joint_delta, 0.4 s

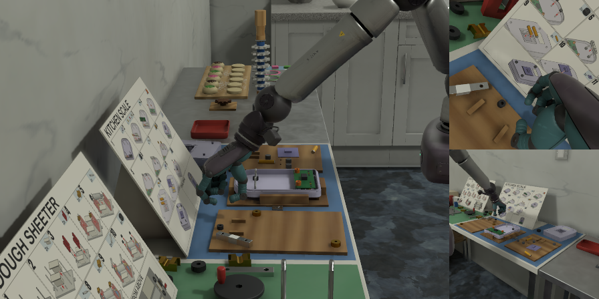R joints -58 47 -28 93 -118 -14 136, 532 368 49, 0 0 -100, 86 52 0, 13, tips 17 27 106, 17 67 108, 6 43 74, -10 41 65, -21 39 59. Torso joints 638. Base. Camera 60 1636 641, 33 -89 -33, -94 -34 -2

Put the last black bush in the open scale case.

R460565475458537506534499t500500500i500501499m500500500r500500500l501500499 B500500500
